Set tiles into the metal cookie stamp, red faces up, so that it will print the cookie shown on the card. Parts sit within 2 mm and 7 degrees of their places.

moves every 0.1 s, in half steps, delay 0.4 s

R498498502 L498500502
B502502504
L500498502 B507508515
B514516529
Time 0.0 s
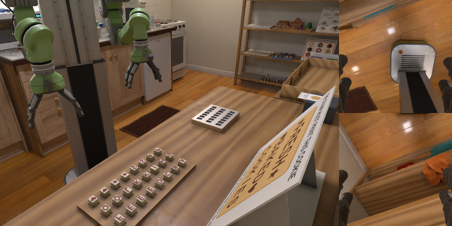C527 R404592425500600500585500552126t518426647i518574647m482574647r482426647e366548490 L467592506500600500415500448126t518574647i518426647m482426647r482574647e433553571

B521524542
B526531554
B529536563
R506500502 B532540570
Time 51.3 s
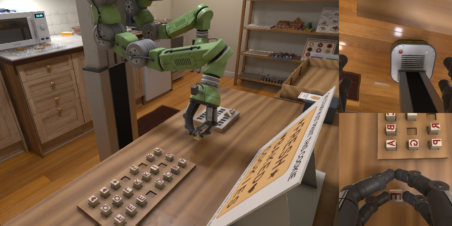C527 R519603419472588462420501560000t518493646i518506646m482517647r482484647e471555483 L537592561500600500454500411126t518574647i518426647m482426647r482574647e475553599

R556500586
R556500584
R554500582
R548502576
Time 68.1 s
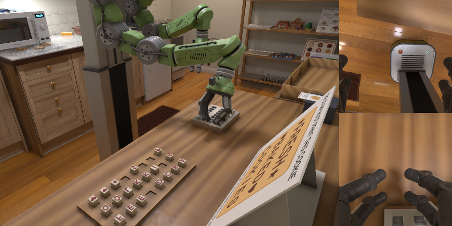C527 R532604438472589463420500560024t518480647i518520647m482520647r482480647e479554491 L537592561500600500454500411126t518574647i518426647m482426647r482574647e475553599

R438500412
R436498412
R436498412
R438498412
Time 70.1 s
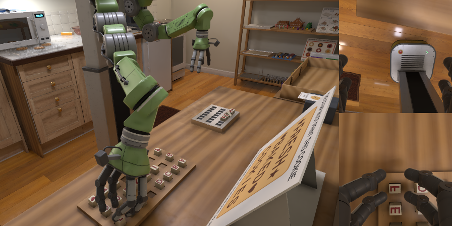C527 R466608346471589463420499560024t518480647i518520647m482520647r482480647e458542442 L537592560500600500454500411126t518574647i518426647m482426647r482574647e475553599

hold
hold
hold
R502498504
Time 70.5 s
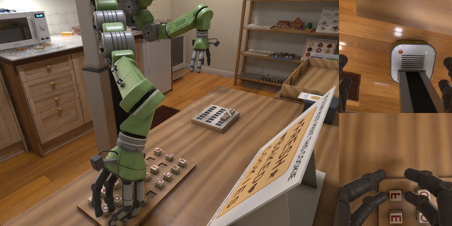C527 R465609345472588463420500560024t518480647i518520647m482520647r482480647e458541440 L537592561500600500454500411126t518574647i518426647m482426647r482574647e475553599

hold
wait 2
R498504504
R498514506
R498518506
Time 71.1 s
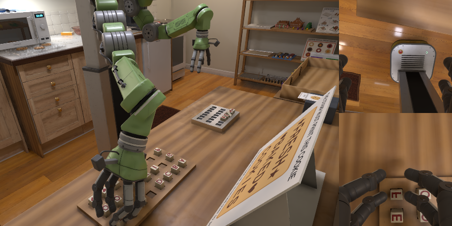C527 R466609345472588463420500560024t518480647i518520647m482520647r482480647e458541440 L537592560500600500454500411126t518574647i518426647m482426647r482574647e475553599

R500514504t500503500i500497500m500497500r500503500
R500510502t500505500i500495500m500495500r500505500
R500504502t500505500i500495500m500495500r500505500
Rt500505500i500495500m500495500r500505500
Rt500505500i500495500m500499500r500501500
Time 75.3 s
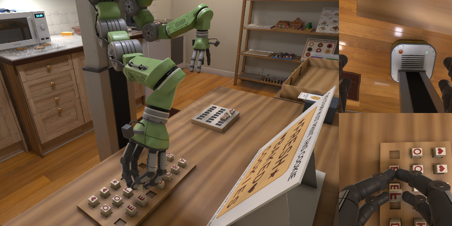C527 R479603364472588462420501560000t518494646i518507646m482516646r482484647e461551457 L537592561500600500454500411126t518574647i518426647m482426647r482574647e475553599

R560500590
R560500590
R560498590
R560498588
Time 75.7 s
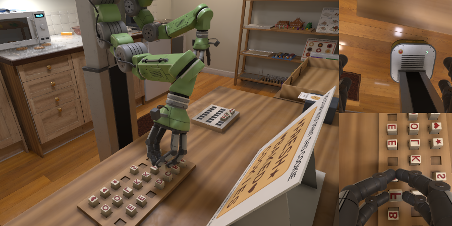C527 R492603383472588462420501560000t518494646i518507646m482516646r482484647e464555469 L537592561500600500453500411126t518574647i518426647m482426647r482574647e475553599

R560500588
R560500588
R560500590
R560500590
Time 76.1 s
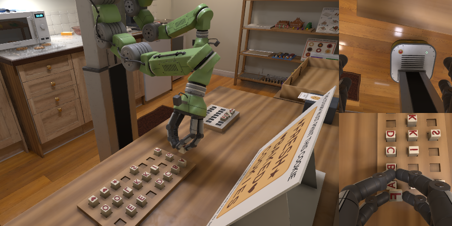C527 R506603402472588462420501560000t518494646i518507646m482516646r482484647e467557478 L537592561500600500454500411126t518574647i518426647m482426647r482574647e475553599

R558498588
R558498588
R558498588
R556500586
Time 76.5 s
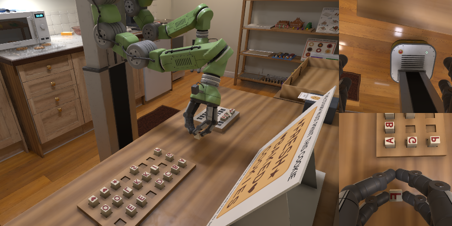C527 R519603421472588462420501560000t518494646i518507646m482516646r482484647e471556485 L537592561500600500454500411126t518574647i518426647m482426647r482574647e475553599

R552504578
R544508566
R532510550
R520510534
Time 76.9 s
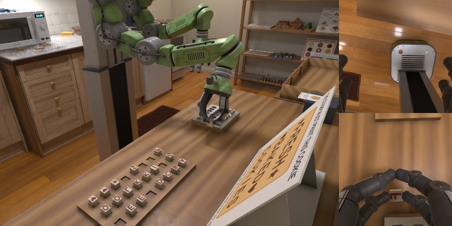C527 R533603440472588462420500560000t518494646i518507646m482516646r482484647e478554491 L537592561500600500454500411126t518574647i518426647m482426647r482574647e475553599

R510504516
R500500504
hold
hold
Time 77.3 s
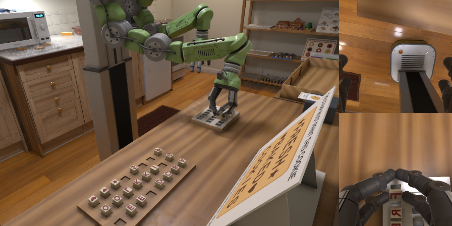C527 R543604454471588462420500560000t518494646i518507646m482516646r482484647e485552496 L537592561500600500454500411126t518574647i518426647m482426647r482574647e475553599

hold
hold
hold
R498500498
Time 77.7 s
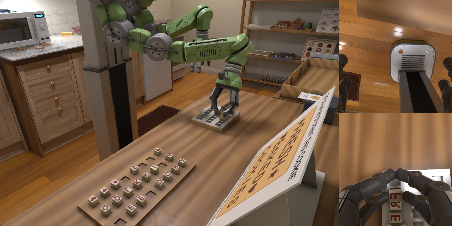C527 R544605456472588462420500560000t518494646i518507646m482516646r482484647e486552496 L537592561500600500454500411126t518574647i518426647m482426647r482574647e475553599

hold
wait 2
R498504500
R498510500
R498514500
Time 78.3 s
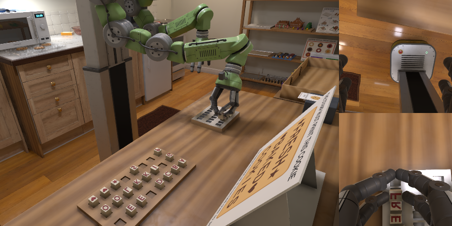C527 R544605456472588462420500560000t518494646i518507646m482516646r482484647e486552496 L537592561500600500454500411126t518574647i518426647m482426647r482574647e475553599

R500516498
R500516500
R498514500
R496512500
R498510500
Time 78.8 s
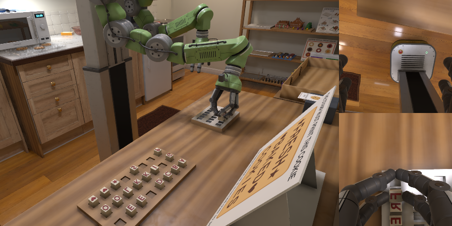C527 R544608456472588463420500560000t518494646i518507646m482516646r482484647e486553496 L537592561500600500454500411126t518574647i518426647m482426647r482574647e475553599

hold
hold
hold
Rt500500499i500498499m500496499
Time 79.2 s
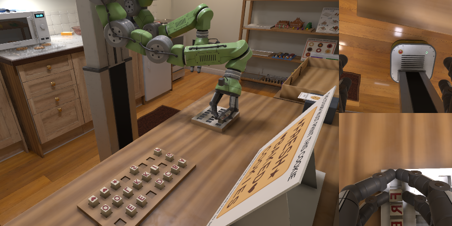C527 R544611456472588462420500560000t518494646i518507646m482516646r482484647e486555496 L537592561500600500454500411126t518574647i518426647m482426647r482574647e475553599

Rt500495500i500504500m500499499r500501499
Rt500489501i500511501m500502500r500498500
Rt500488501i500513501m500503500r500496500
Rm500503500
hold
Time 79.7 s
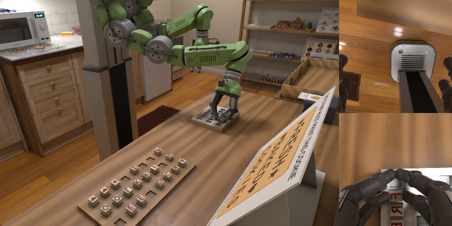C527 R544612456472588462420500560000t518494646i518507646m482516647r482484646e487555496 L537592561500600500454500411126t518574647i518426647m482426647r482574647e475553599

hold
Rt500499500
hold
hold
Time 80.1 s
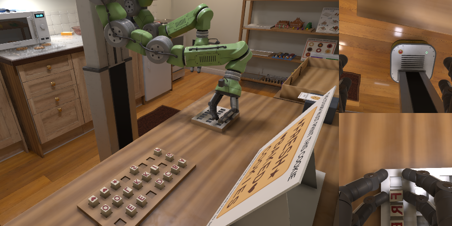C527 R544612456472588462420500560020t518482647i518518647m482519647r482481646e487555496 L537592561500600500454500411126t518574647i518426647m482426647r482574647e475553599

R496490500
R496480500
R494472496
R486470490
R470474474
R454482458
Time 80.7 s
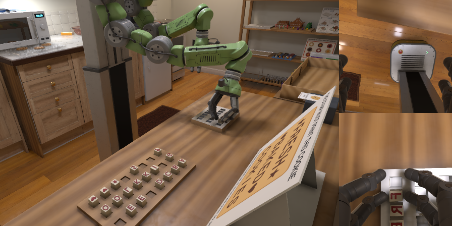C527 R544611456472588462420500560024t518480647i518520647m482520646r482480647e486555496 L537592561500600500454500411126t518574647i518426647m482426647r482574647e475553599

R436490440
R424496428
R418500422
R418500422
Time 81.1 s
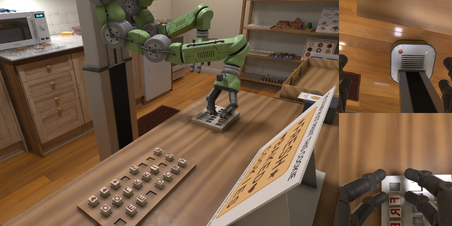C527 R541605453472588462420500560024t518480647i518520647m482520646r482480647e484554495 L537592561500600500454500411126t518574647i518426647m482426647r482574647e475553599

R418500424
R418498424
R420498424
R420498424
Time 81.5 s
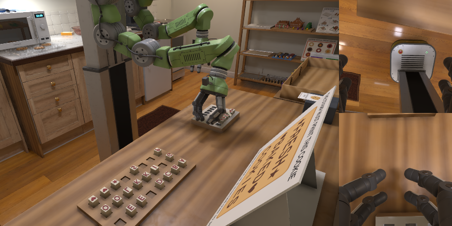C527 R526604438472589463420500560024t518480647i518520647m482520646r482480647e472557492 L537592561500600500454500411126t518574647i518426647m482426647r482574647e475553599

R418500424
R418500424
R418498424
R420498426
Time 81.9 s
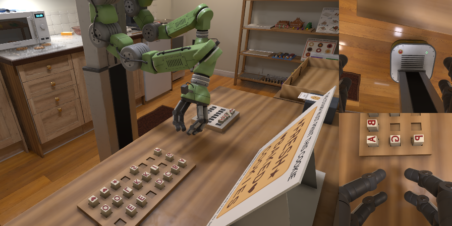C527 R508604422472589463420500560024t518480647i518520647m482520646r482480647e463560488 L537592561500600500454500411126t518574647i518426647m482426647r482574647e475553599

R420498426
R420498424
R418498424
R420500426
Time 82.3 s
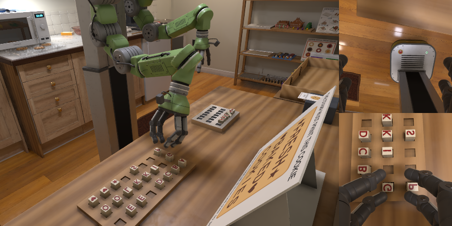C527 R490605405472589463420500560024t518480647i518520647m482520646r482480647e456562484 L537592561500600500454500411126t518574647i518426647m482426647r482574647e475553599

R428506434
R438512444
R454514458
R470514472
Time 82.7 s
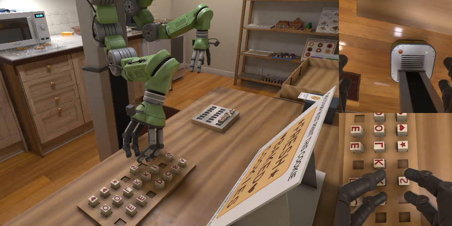C527 R472605388472589463420500560024t518480647i518520647m482520646r482480647e452562477 L537592561500600500454500411126t518574647i518426647m482426647r482574647e475553599

R486508488
hold
R500498504
hold
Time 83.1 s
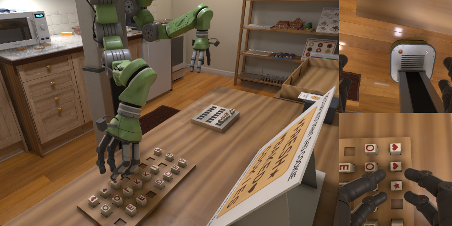C527 R459607375472589463420500560024t518480647i518520647m482520646r482480647e449561470 L537592560500600500454500411126t518574647i518426647m482426647r482574647e475553599

hold
hold
hold
hold
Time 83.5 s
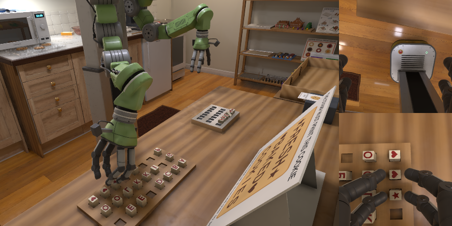C527 R457609374472588463420500560024t518480647i518520647m482520646r482480647e448561469 L537592560500600500454500411126t518574647i518426647m482426647r482574647e475553599

R500498504
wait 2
R500496502
R500502502
R500510502
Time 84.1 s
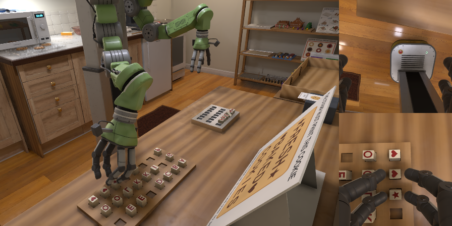C527 R457609374472588463420500560024t518480647i518520647m482520646r482480647e448561469 L537592560500600500454500411126t518574647i518426647m482426647r482574647e475553599

R500516502
R500518502
R500516504t500505500i500494500m500495500r500505500
R498508504
R498502502t500505500r500505500
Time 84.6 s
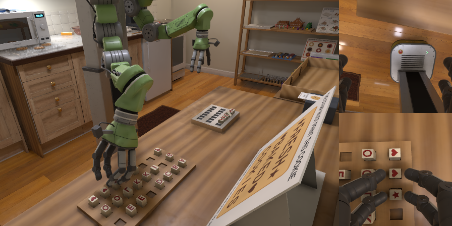C527 R457610374472588462420500560024t518480647i518520647m482520646r482480647e448561470 L537592561500600500454500411126t518574647i518426647m482426647r482574647e475553599

R498500502t500505500i500494500m500495500r500502500
Rt500505500i500494500m500500499r500500499
Rt500505500i500494500m500500499r500500499
Rt500505500i500494500m500501500
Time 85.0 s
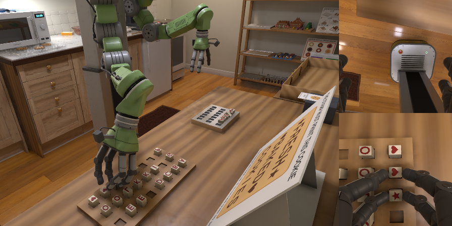C527 R457613374472588463420500560016t518484647i518516647m482517647r482483647e448562470 L537592560500600500454500411126t518574647i518426647m482426647r482574647e475553599

Rt500505500i500494500r500500501
Rt500505500r500499501
Rt500502499i500496498m500496499r500503499
Rt500507497i500489495m500488496r500511496
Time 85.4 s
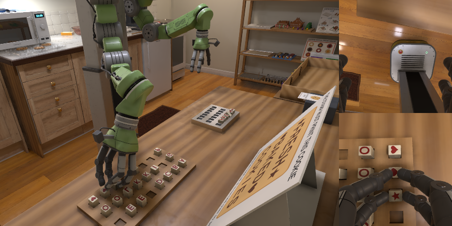C527 R457613374472588463420500560004t518490647i518510647m482517646r482482646e448562470 L537592561500600500454500411126t518574647i518426647m482426647r482574647e475553599

Rt500504498i500493497m500492498r500508498
R500496502m500494498
R500492502
R500486502r500506498
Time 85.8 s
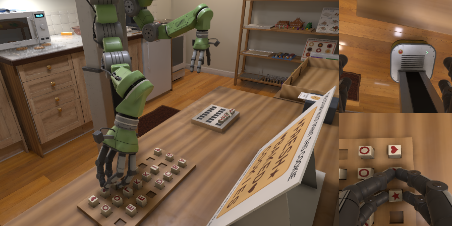C527 R457613374472588463420500560000t518493647i518506647m482517647r482483647e448562470 L537592560500600500454500411126t518574647i518426647m482426647r482574647e475553599

R498478502
R498474502t500503498i500494497
R500474502
R500480502i500495497
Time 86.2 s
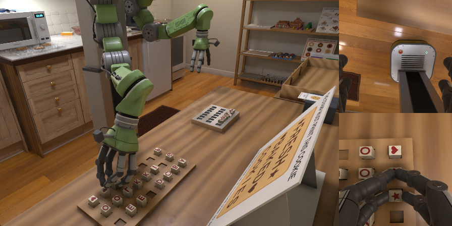C527 R457613374472588462420500560000t518494647i518506647m482516647r482484647e448562470 L537592560500600500454500411126t518574647i518426647m482426647r482574647e475553599

R500488502i500495498
hold
Rt500503499i500495498
hold
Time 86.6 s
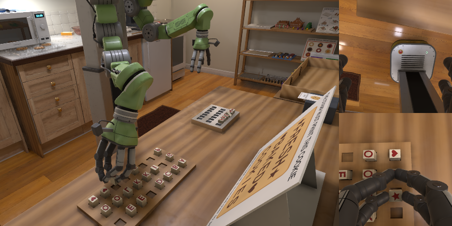C527 R457608374472588462420500560000t518493646i518505647m482516647r482484647e449561469 L537592561500600500454500411126t518574647i518426647m482426647r482574647e475553599

R500494504
R504486508
R516480518i500496498
R532478532
R548484550
R564490564t500502498
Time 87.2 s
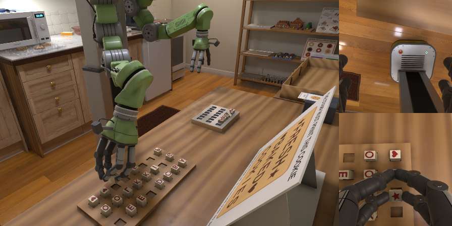C527 R457607374472588463420500560000t518493646i518506647m482516647r482484647e449561469 L537592560500600500454500411126t518574647i518426647m482426647r482574647e475553599

R574496574
R578498576
R578498576
R576498576t500503499
